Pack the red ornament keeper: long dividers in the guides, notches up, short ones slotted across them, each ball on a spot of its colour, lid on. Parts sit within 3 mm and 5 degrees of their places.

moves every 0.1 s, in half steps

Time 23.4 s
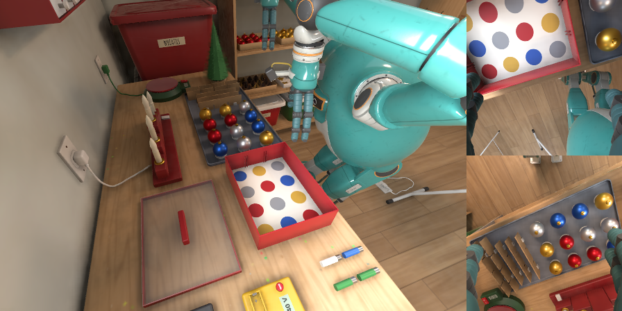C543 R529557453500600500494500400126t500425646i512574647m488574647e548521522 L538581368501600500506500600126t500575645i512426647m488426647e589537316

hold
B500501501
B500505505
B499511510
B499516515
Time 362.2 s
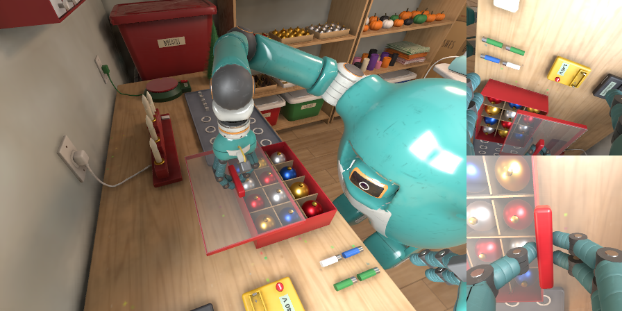C543 R503601337501600502405501469010t500487645i512514646m488514647e504549411 L548581267485597521419500441126t500575645i512426647m488426647e628530232

R598500543e510486537
R593500539502500497500e510486530
R581502535502500497500
R553512522
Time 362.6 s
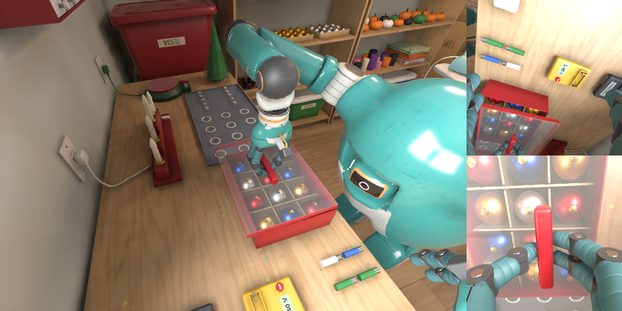C543 R522602346502600504405503470010t500487645i512514646m488514647e506546417 L548581267485597521419500441126t500575645i512426647m488426647e628530232

R526518509
hold
R503504500
hold
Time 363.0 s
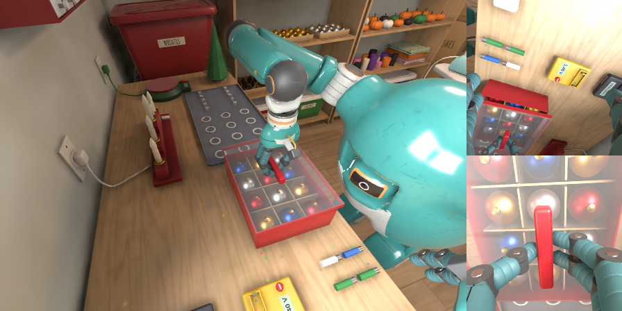C543 R526604347502600504405503470010t500487645i512514646m488514647e506547418 L548581267485597521419500441126t500575645i512426647m488426647e628530232

R500500500
hold
R500508500
R502514501500498500500
R500516503
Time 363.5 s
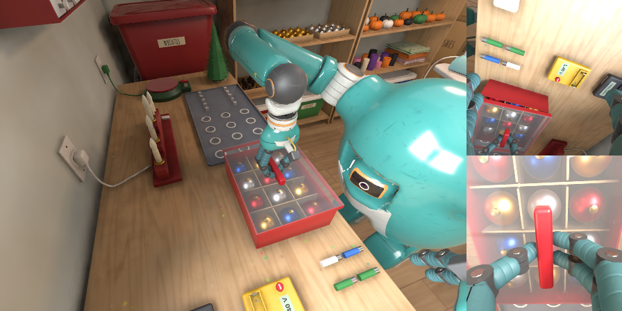C543 R526606347503600504405504470010t500487645i512514646m488514647e506548418 L548581267485597521419500441126t500575645i512426647m488426647e628530232

R499512502
R500510500
R502508501
R502506501499500502500
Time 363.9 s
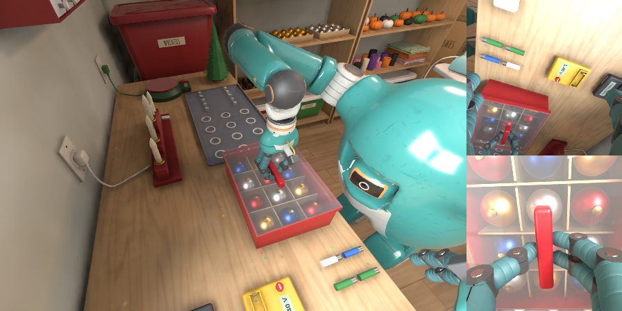C543 R526609348503600504405504469010t500487645i512514646m488514647e505549418 L548581267485597521419500441126t500575645i512426647m488426647e628530232

R502504501
R502506501499500502500
R500508503498500503500
R500508503
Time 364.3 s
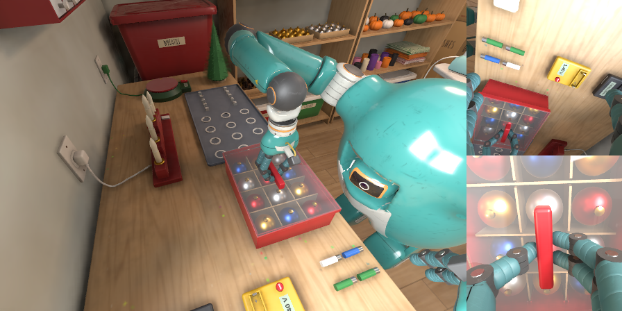C543 R526610348501600503405502469010t500486645i512514646m488514647e505549419 L548581267485597521419500441126t500575645i512426647m488426647e628530232

R502508501496500502500
R500508500
R500506500
R500506500499500502500
